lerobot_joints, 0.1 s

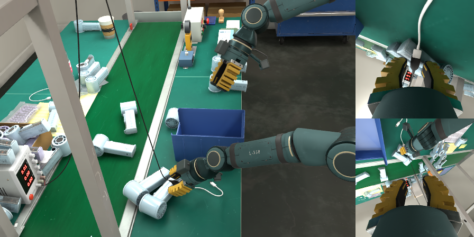R joints 17 31 13 83 12 41 -36, 686 -223 1087, 47 48 -74, -37 87 33, 34. L joints -27 94 -28 37 -29 14 66, 823 -112 799, 75 -10 -65, -8 97 -24, 33. Torso joints 71. Camera 639 628 1629, 16 -78 -61, -99 -14 -8
{"right_j1.pos": 16.5, "right_j2.pos": 30.5, "right_j3.pos": 13.1, "right_j4.pos": 82.6, "right_j5.pos": 12.1, "right_j6.pos": 41.2, "right_j7.pos": -35.5, "right_grip.pos": 39, "left_j1.pos": -27.2, "left_j2.pos": 93.5, "left_j3.pos": -27.9, "left_j4.pos": 36.9, "left_j5.pos": -28.9, "left_j6.pos": 14.0, "left_j7.pos": 66.1, "left_grip.pos": 38, "t1.pos": 71.0}

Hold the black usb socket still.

{"right_j1.pos": 16.5, "right_j2.pos": 30.5, "right_j3.pos": 13.1, "right_j4.pos": 82.6, "right_j5.pos": 12.1, "right_j6.pos": 41.2, "right_j7.pos": -35.5, "right_grip.pos": 37, "left_j1.pos": -27.2, "left_j2.pos": 93.5, "left_j3.pos": -27.9, "left_j4.pos": 36.9, "left_j5.pos": -28.9, "left_j6.pos": 14.0, "left_j7.pos": 66.1, "left_grip.pos": 0, "t1.pos": 71.0}
